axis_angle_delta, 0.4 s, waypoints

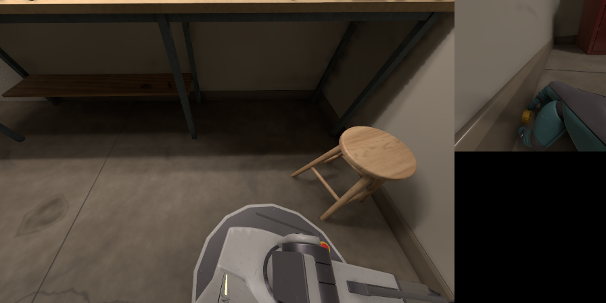R 127 -784 17, 25 -62 -75, -93 -37 -1, 21, tips 15 20 122, 15 75 123, 6 36 87, -8 31 78, -18 32 70. Base. Camera 21 194 993, 54 20 -82, 34 -94 0

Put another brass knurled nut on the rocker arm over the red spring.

position: 0.0 0.0 0.0; gripper: 1.1; thumb: 0.1 0.7 0.0; index: 0.0 -0.7 0.0; middle: 0.0 0.0 0.0; ring: -0.1 0.0 -0.1; little: 0.0 0.1 0.1
base: 0.0 -0.1 0.0
